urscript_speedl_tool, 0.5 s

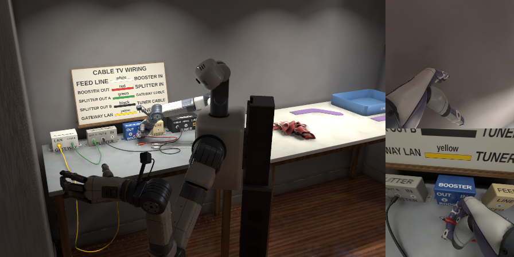R -328 811 1973, -48 84 -26, -23 17 96, 1, tips 18 35 106, 19 57 108, 6 45 63, -10 43 56, -22 42 51. L -296 463 885, -63 -1 78, 77 9 63, 96, tips 15 12 123, 21 -106 124, 4 -106 125, -13 -107 122, -28 -104 102. Base. Camera 849, 0 36 93, 100 0 0

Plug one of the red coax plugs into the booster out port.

speedl(in_tool([0.024, 0.004, 0.009, -0.22, 0.22, 0.98]), a=5) # right
rq_move(255) # right
set_thumb([0.000, -0.006, 0.002]) # right
set_index([-0.001, 0.008, 0.002]) # right
set_middle([0.000, 0.000, 0.000]) # right
set_ring([0.000, 0.000, 0.000]) # right
set_little([0.000, 0.000, 0.000]) # right
speedl(in_tool([0.000, 0.000, 0.000, 0.00, 0.00, 0.00]), a=5) # left
rq_move(0) # left
set_thumb([0.000, 0.000, 0.000]) # left
set_index([0.000, 0.000, 0.000]) # left
set_middle([0.000, 0.000, 0.000]) # left
set_ring([0.000, 0.000, 0.000]) # left
set_little([0.000, 0.000, 0.000]) # left
set_base([0.000, 0.000, 0.000])
